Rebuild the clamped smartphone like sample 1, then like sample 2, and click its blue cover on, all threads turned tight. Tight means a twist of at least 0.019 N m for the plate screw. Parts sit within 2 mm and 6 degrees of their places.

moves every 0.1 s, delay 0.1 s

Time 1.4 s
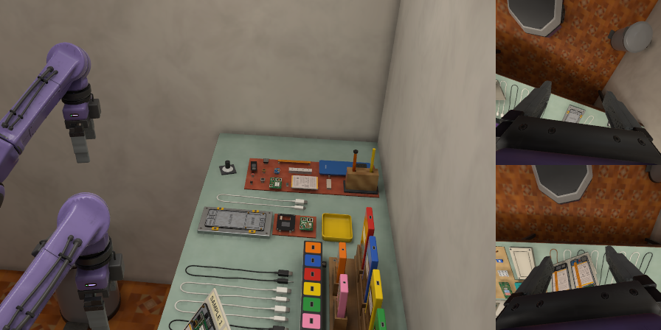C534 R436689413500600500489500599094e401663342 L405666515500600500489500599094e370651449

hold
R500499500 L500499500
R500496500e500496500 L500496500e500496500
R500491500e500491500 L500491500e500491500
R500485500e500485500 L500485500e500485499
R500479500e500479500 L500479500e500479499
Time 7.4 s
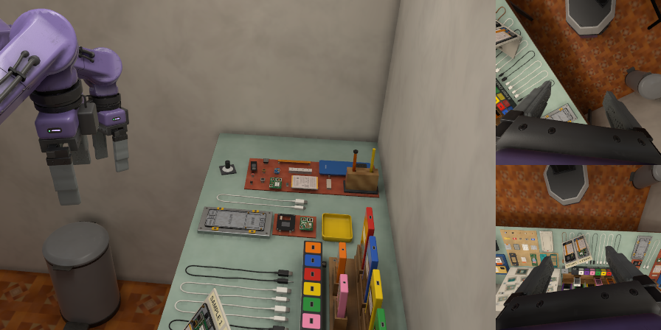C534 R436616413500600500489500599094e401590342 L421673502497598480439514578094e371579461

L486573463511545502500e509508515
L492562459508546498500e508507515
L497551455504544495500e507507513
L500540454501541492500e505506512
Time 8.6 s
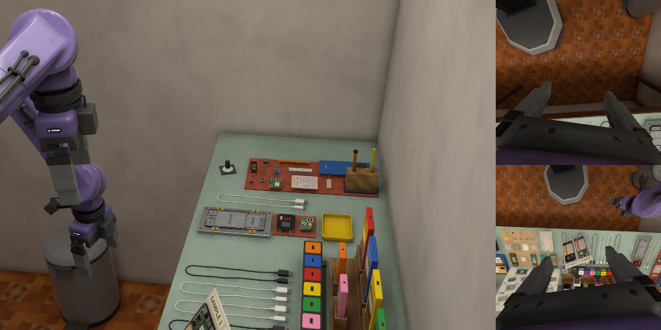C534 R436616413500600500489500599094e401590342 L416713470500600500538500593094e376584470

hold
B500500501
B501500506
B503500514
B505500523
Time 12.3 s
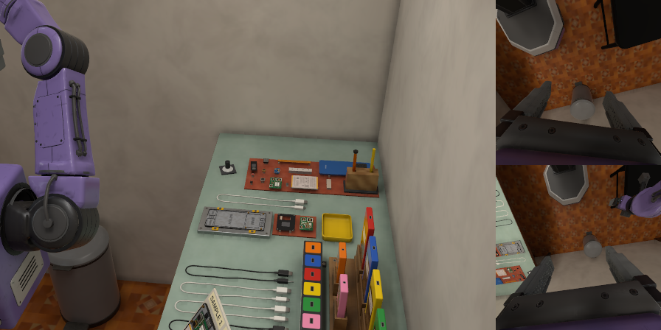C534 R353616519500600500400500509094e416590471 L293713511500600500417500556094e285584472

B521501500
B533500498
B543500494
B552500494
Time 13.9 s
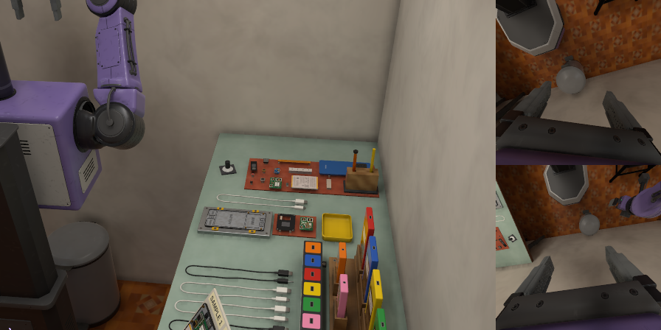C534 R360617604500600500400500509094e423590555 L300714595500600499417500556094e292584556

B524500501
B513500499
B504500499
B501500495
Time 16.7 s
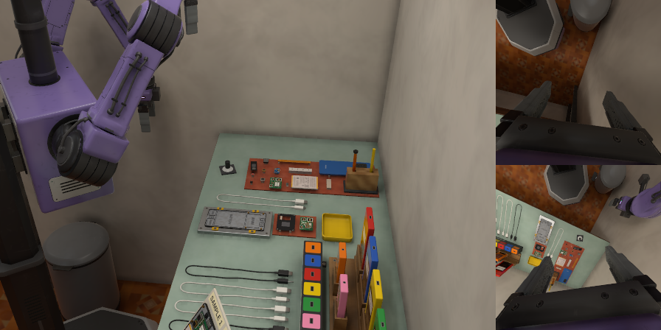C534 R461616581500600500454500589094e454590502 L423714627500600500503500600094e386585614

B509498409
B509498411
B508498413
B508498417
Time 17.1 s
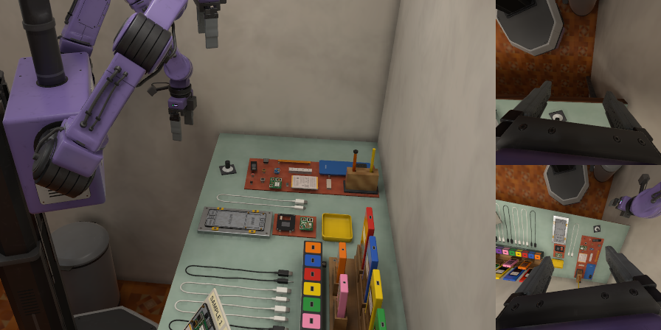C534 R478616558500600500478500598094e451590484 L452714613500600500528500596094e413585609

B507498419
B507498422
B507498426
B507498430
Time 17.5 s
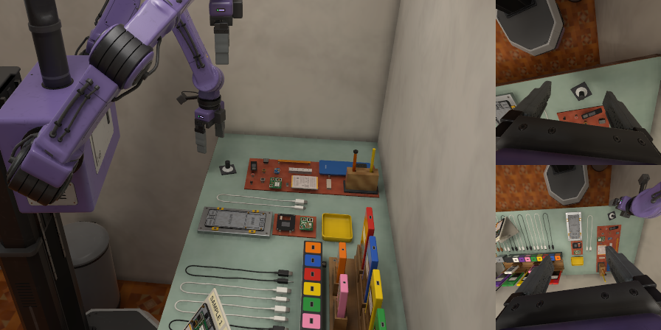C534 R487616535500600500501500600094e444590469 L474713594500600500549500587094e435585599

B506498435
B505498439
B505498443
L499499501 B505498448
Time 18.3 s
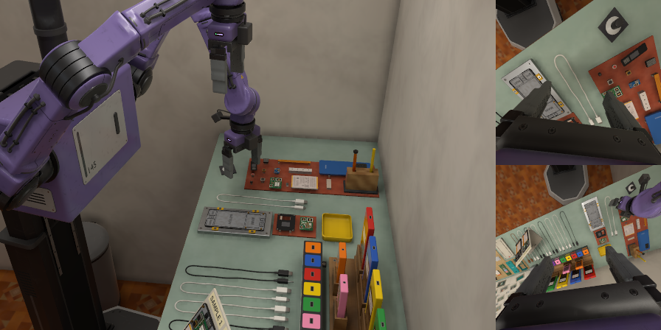C534 R491616501500600500532500595094e429590451 L497713561500600500574500567094e461584578

B502498478
B501498484
R500500501 L500500501 B501498490
hold
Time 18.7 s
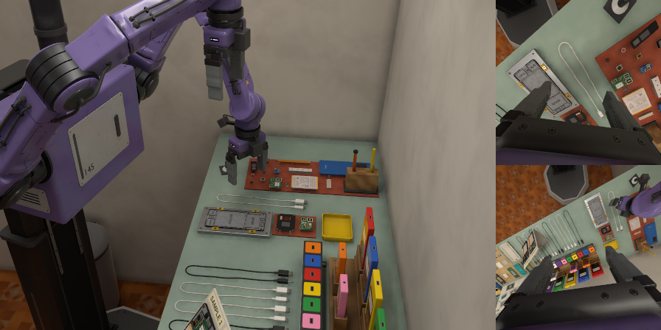C534 R490616494500600500538500592094e425590448 L500713553500600500578500562094e466584573

hold
hold
hold
hold
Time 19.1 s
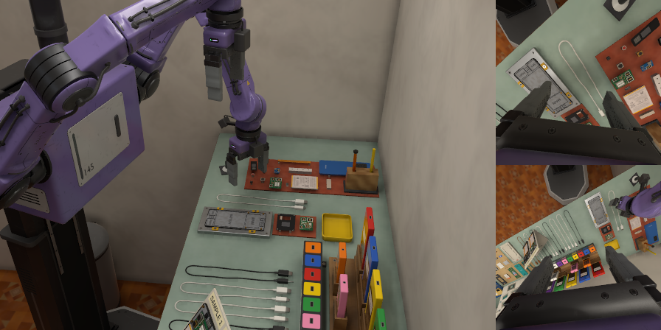C534 R490616494500600500539500592094e425590448 L500713553500600500579500562094e466584573

L501503507500503500460 B500500500
L501507514500506500460
L502511523500512500460
L503514528500518500460
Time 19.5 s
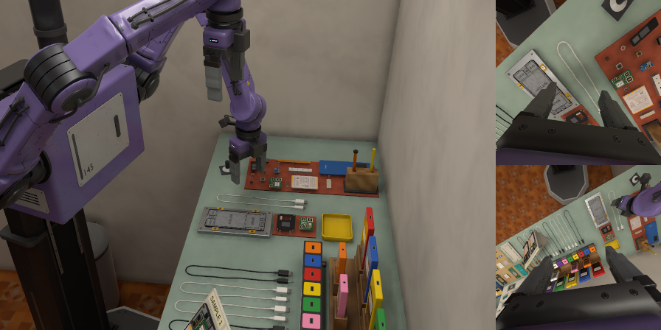C534 R490616493500600500539500592094e425590448 L501714555500600500580500560061e466585574

L503515530500522500466
L503516531500524500500
L503516531500524500500
L503515532500524500500
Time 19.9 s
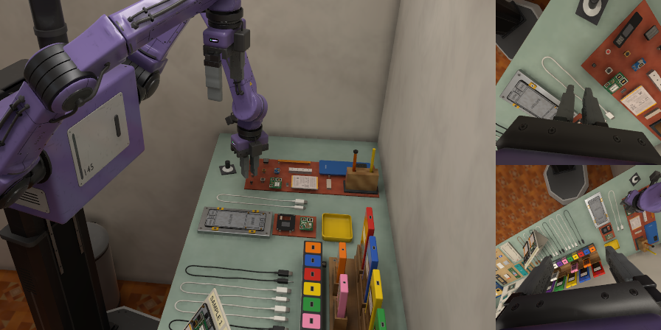C534 R490616494500600500539500592094e425590448 L502719563500600500591500542018e470588581

L503515532500524500500
L503515532500524499500
L504516531501524499500
L504516530501523499500
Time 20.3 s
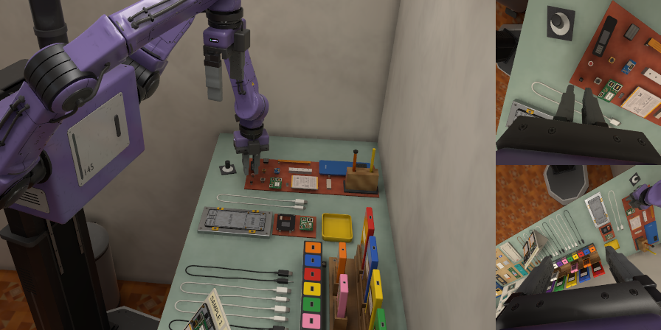C534 R490616494500600500539500592094e425590448 L503724574499600500599501516018e472592590

L503516524501520500500
L501515518500515500500
L500511510500509500500
hold
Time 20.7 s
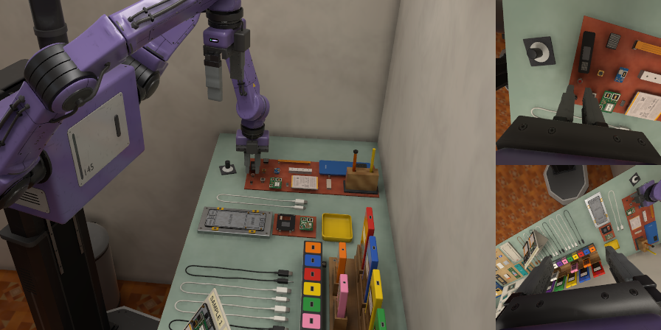C534 R490616494500600500539500592094e425590448 L504729582500600500600500493018e474597597

hold
L500500500
hold
hold
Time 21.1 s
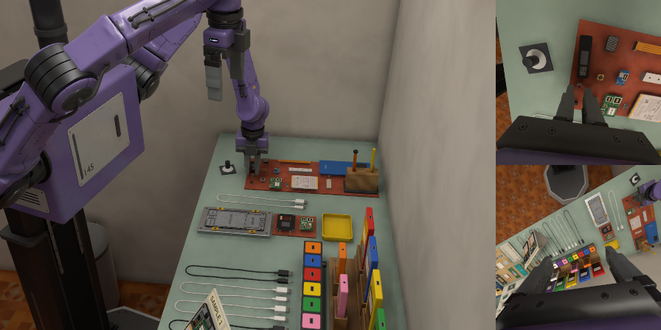C534 R490616494500600500539500592094e425590448 L504730583500600500599500490018e474598598

L501504500
L501508500
L501510500
L500509500
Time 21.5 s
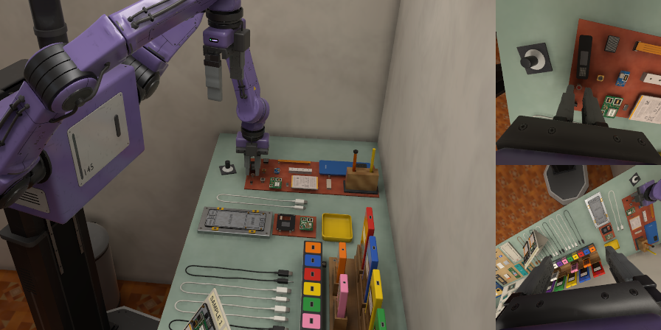C534 R490616494500600500539500592094e425590448 L504732583500600500599500490018e475599598

L500506500
hold
hold
hold
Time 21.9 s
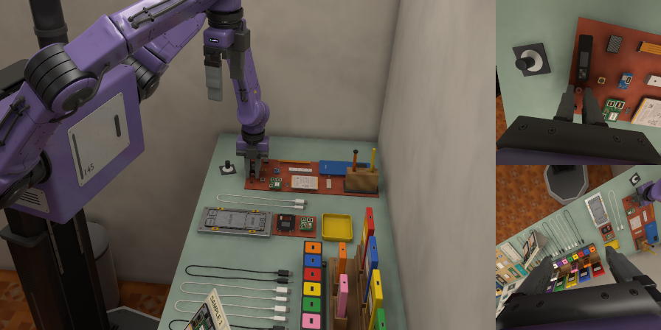C534 R490616494500600500539500592094e425590448 L504734583500600500599500490018e477600597

L500500499500500500496
hold
L500500499500500500496
hold
L499500500500500500497
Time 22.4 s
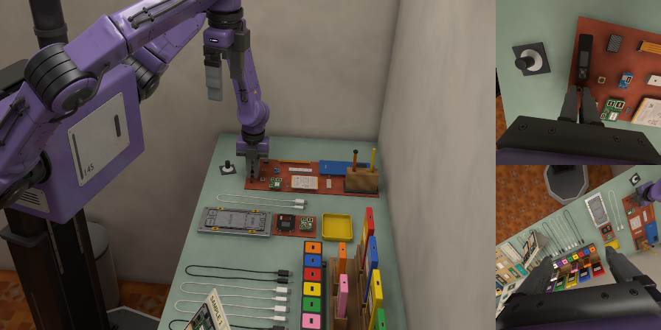C534 R490616494500600500539500592094e425590448 L504734583500600500599500490011e477600596

hold
L499498500
L500493500
L499486497500500500497
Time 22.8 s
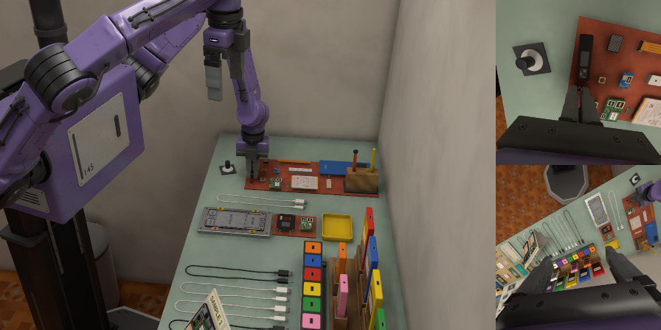C534 R490616494500600500539500592094e425590448 L504734583500600500599500490009e477600596

L492483486
L485483473
L477488458
L472494448
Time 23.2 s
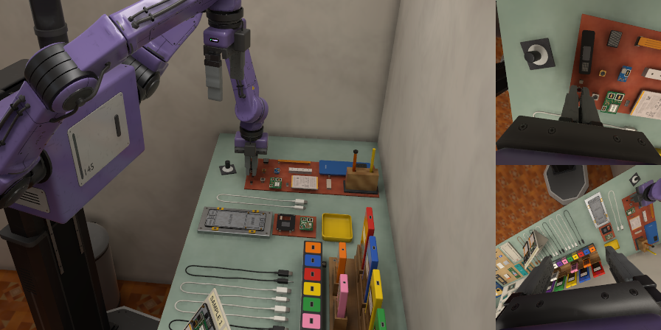C534 R490616494500600500539500592094e425590448 L502729580500600500599500490008e475596595

L468498442
L466500440500501500500
L465500439
L465501440
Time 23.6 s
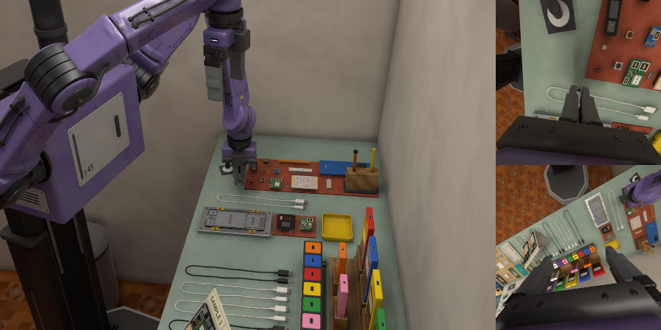C534 R490616494500600500539500592094e425590448 L493728563500600501599500490008e475592576

L465501440
L466501441
L469502446499501501500
L473505453
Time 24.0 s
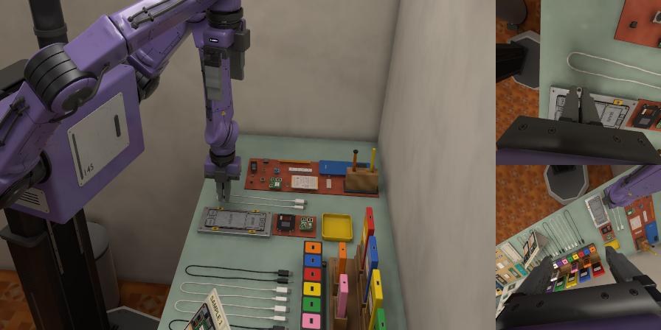C534 R490616494500600500539500592094e425590448 L482728544501600501599499489008e471590554

L482509467
L489512480
hold
L499506496
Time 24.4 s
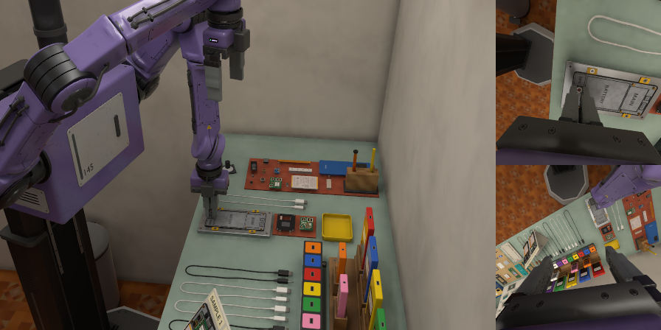C534 R490616493500600500539500592094e425590448 L475730532500600501599500488008e467592542

hold
hold
hold
hold
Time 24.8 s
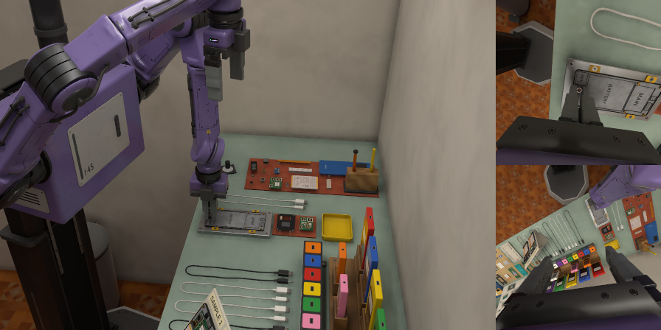C534 R490616494500600500539500592094e425590448 L475732531500600500599500488009e468593541

L501501500
L501502500
L501503500
L500503500
L500503500
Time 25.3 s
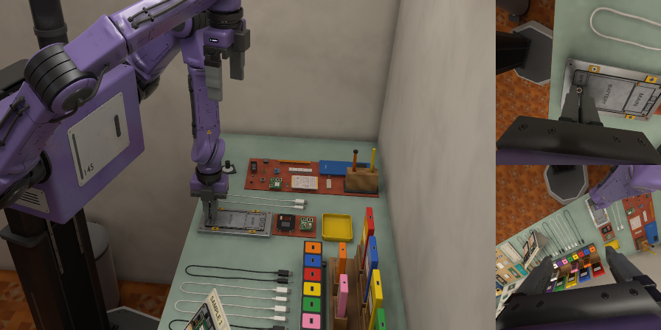C534 R490616494500600500539500592094e425590448 L475732531500600500599500488009e468594540

hold
hold
L500501500
hold
hold
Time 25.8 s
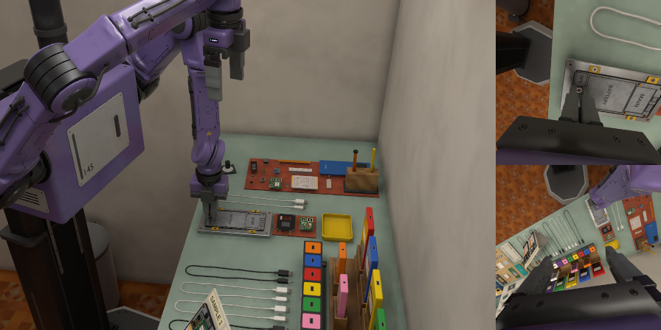C534 R490616494500600500539500592094e425590448 L475733531500600500599500488009e468594540

L500501500500500500507
hold
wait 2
L500497500
L501491502
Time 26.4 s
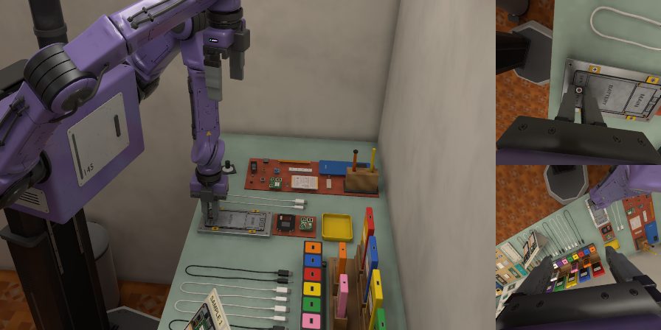C534 R490616494500600500539500592094e425590448 L475733531500600500599500488016e468594540

L506486509
L514486521500499500500
L523490536
L531495547
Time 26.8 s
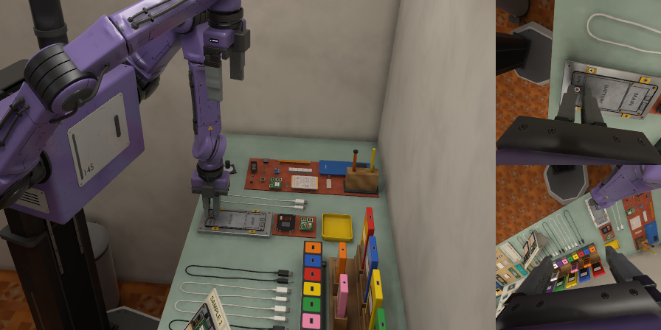C534 R490616493500600500539500592094e425590448 L477729533500600500599500488016e468592545

L535498554
L537500556500499500500
L537500558
L537500558
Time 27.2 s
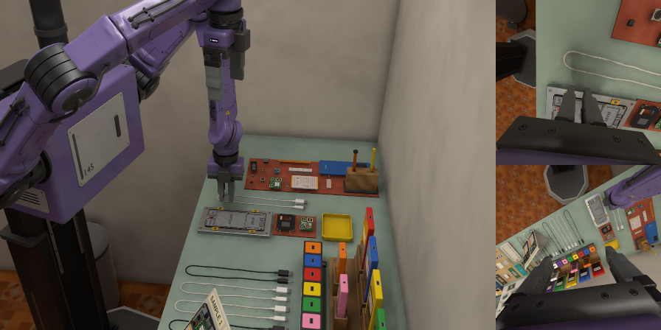C534 R490616494500600500539500592094e425590448 L487728548500600500599500489016e474591562

L535500555e504510565
L532501550e500511557
L525503540e500511543
L517506528e502510525
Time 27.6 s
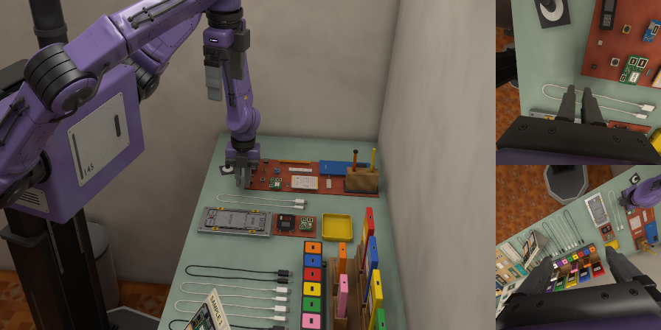C534 R490616494500600500539500592094e425590448 L498728566500600499599500490016e476594583

L510507516501499499500e504508511
Le504505502
hold
hold
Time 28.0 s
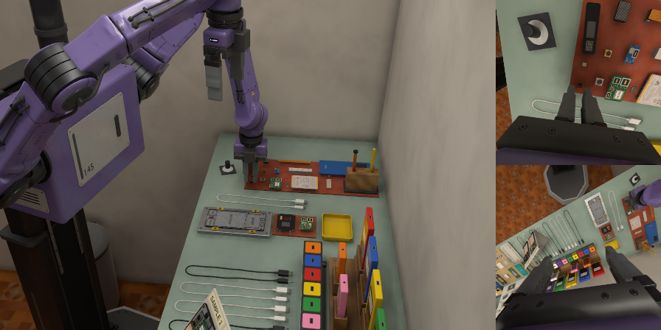C534 R490616494500600500539500592094e425590448 L503730573500600500600500490016e477597590

hold
L500504500
L500508500500499500500
L501510500
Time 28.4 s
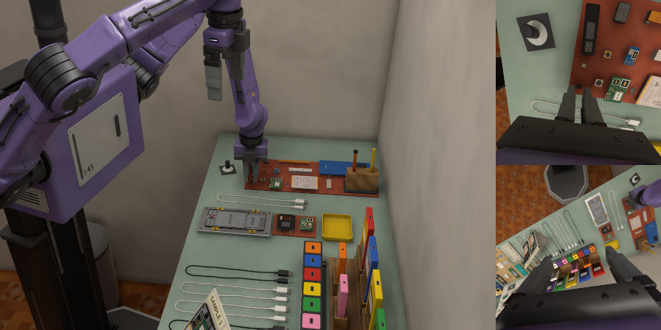C534 R490616494500600500539500592094e425590448 L503731573500600500600500491016e478597590

L501509500
hold
hold
hold
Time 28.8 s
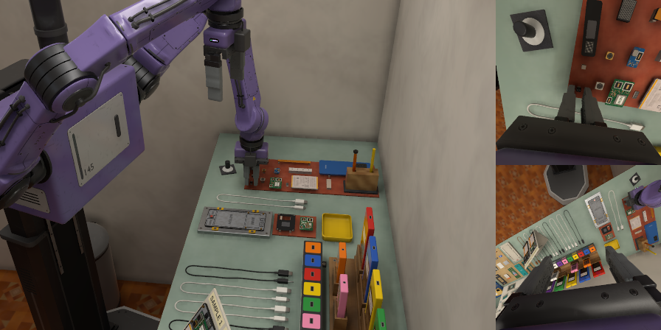C534 R490616494500600500539500592094e425590448 L503734573500600500600500491016e480599588

hold
L500500500500500500496
hold
L500500500500500500497
hold
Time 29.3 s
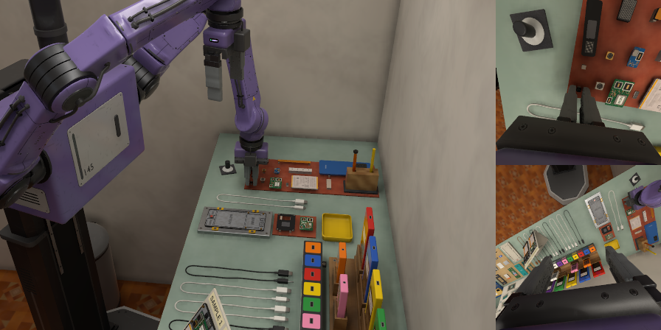C534 R490616494500600500539500592094e425590448 L503734573500600500600500492012e480599588

L499500499500500500497
hold
L500496499
L500488498
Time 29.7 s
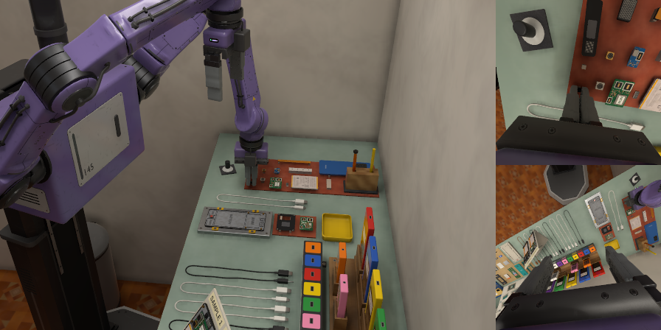C534 R490616494500600500539500592094e425590448 L503734573500600500600500492007e480599588

L502483487
L505482470
L509487451500501500500
L511493436
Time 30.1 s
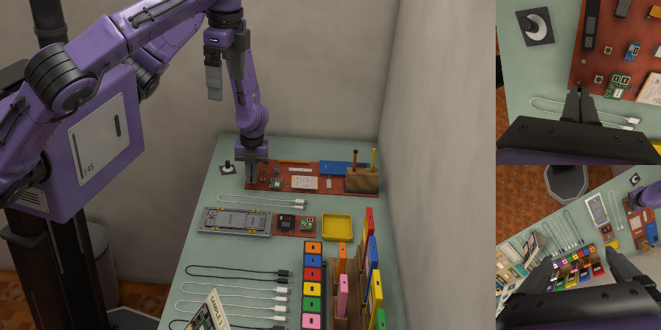C534 R490616494500600500539500592094e425590448 L503730570500600500600500492007e478597588

L512498428500502500500
L512500424
L511501427
L511502432499501500500
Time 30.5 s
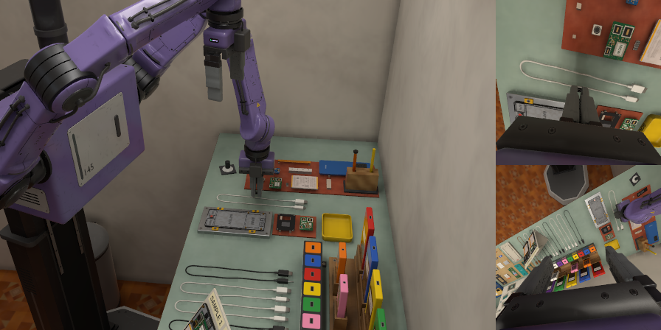C534 R490616493500600500539500592094e425590448 L507728549500600501600500490007e481597575

L508505445
L505510462499501500500
L502511479
L501509492
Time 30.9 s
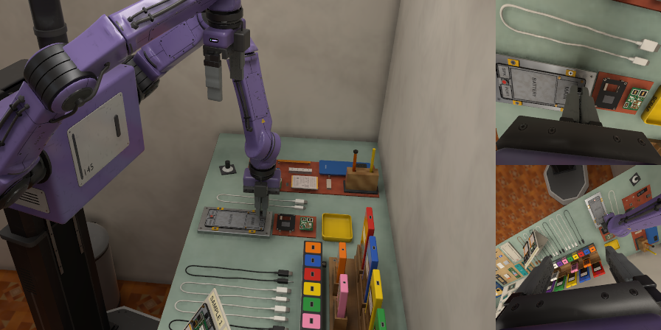C534 R490616493500600500539500592094e425590448 L510729530500600500599500489007e484601563

L501504498
hold
hold
hold
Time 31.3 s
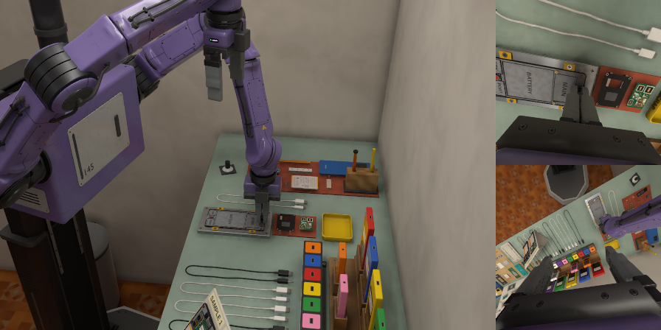C534 R490616494500600500539500592094e425590448 L510731528500600500599500489007e485603561

L500501500
hold
L500503500
L500503500
L500503500
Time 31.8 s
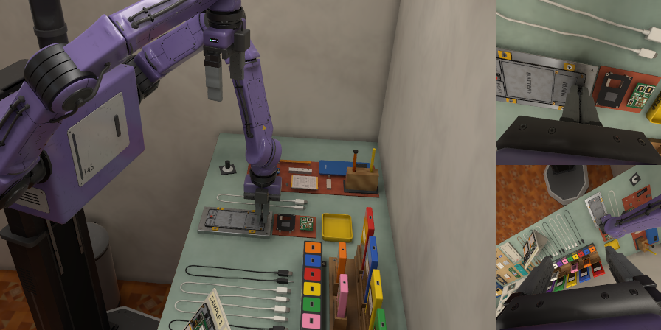C534 R490616494500600500539500592094e425590448 L510732528500600500599500489007e485603561

L500503500
hold
hold
hold
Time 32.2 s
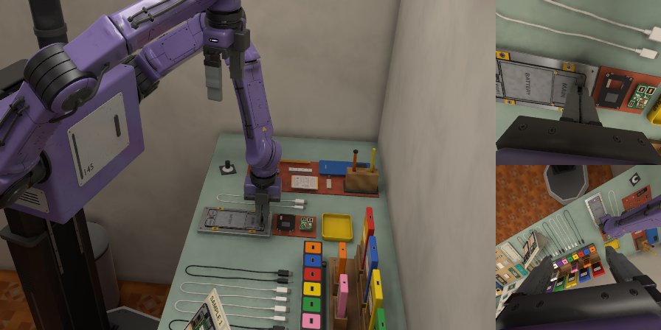C534 R490616494500600500539500592094e425590448 L510733528500600500599500489007e486604560

L500501500500500500507
hold
hold
hold
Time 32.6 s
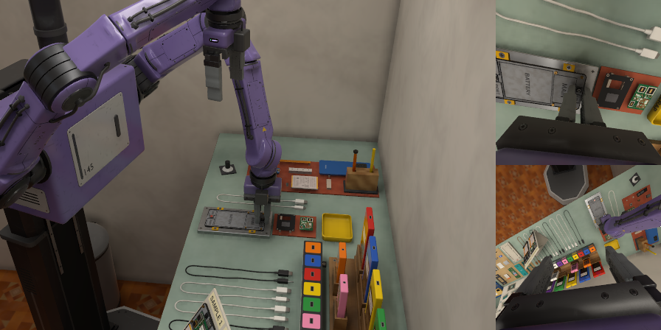C534 R490616494500600500539500592094e425590448 L510733528500600500599500489014e486604560

L500499501
L501494502
L501488506
L503486519
L506488535
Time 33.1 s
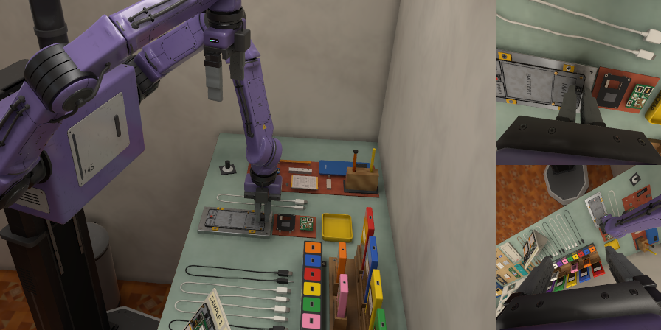C534 R490616494500600500539500592094e425590448 L511731529500600500599500489014e485603561

L509493551
L511497561
L512499566
L512500568
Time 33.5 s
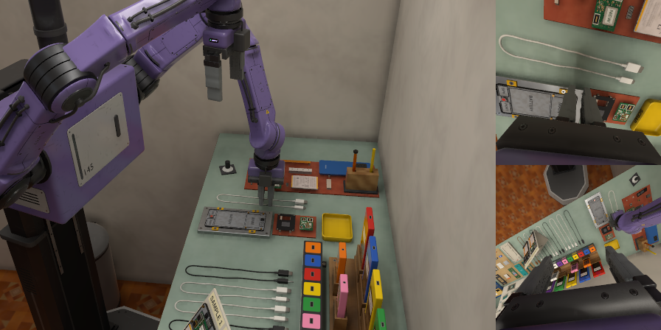C534 R490616494500600500539500592094e425590448 L513728542501600500599499489014e484600572

L512500569
L512500569
L511500569e486509552
L511500568501499500500e484510550
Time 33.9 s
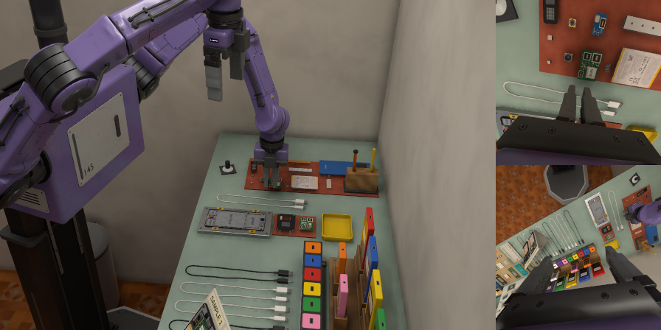C534 R490616494500600500539500592094e425590448 L518728566500600499599500489014e482601589

L510501562
L510502554
L507504539
L505506525
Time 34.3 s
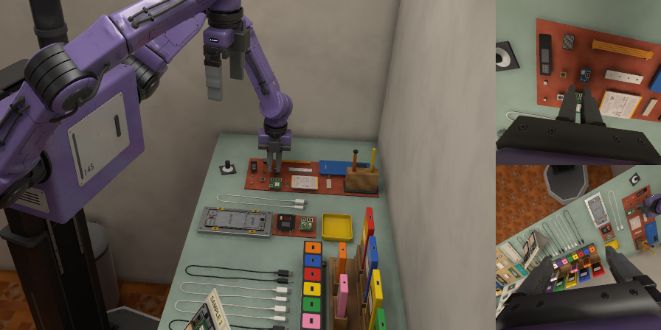C534 R490616494500600500539500592094e425590448 L521729586500600499599500490014e477605604

L502506513
hold
hold
hold
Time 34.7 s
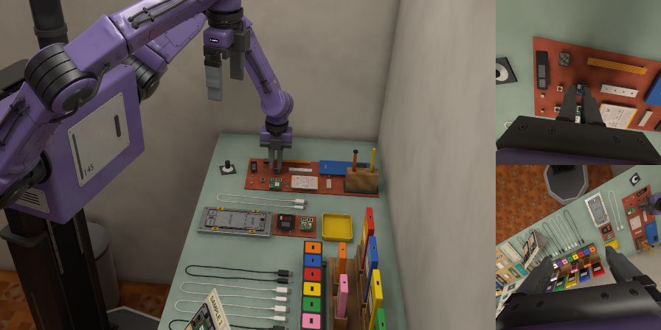C534 R490616494500600500539500592094e425590448 L522730590500600500599500490014e476607608

L500499500
hold
L500502500
L500506500
L500509500
L500509500
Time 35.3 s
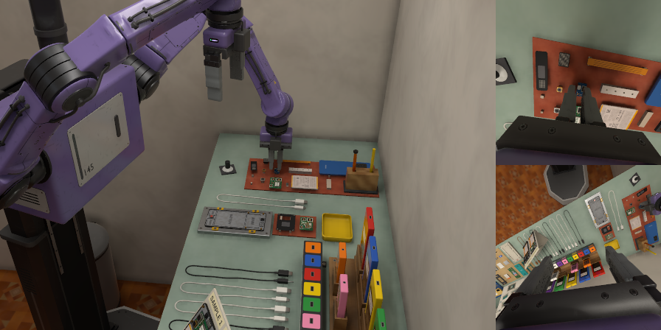C534 R490616494500600500539500592094e425590448 L522731590500600500599500490014e476607607

L501507500
hold
hold
hold
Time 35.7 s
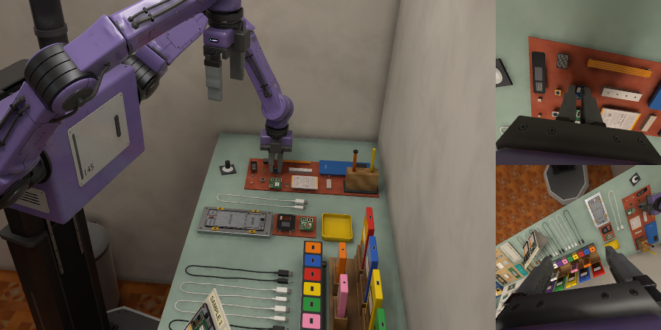C534 R490616494500600500539500592094e425590448 L522733590500600500599500490014e478609607

hold
L499500499500500500496
hold
L500499499500500500497
L500499500500500500497
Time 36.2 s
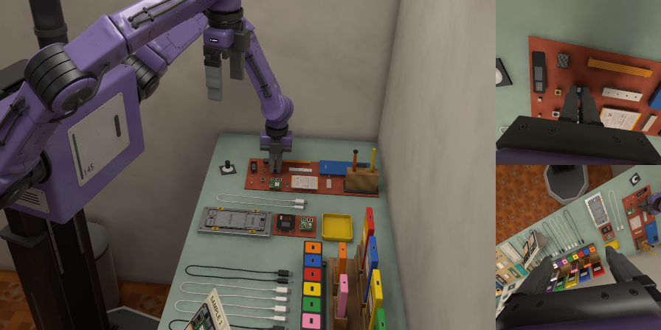C534 R490616494500600500539500592094e425590448 L522734590500600500599500490009e478609607

hold
hold
L499496500
L499488498500500500497
L492483490
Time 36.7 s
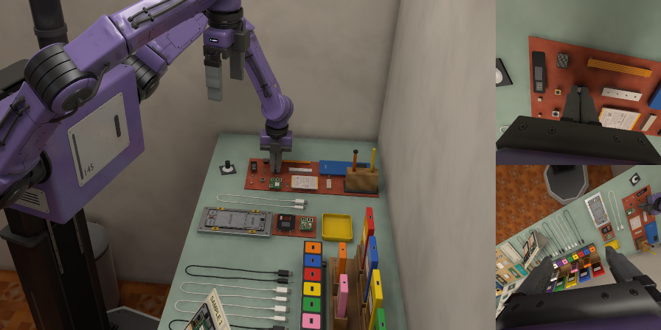C534 R490616494500600500539500592094e425590448 L522733590500600500599500490006e478609607

L482483476
L471488462500500500506
L462493450
L458497443
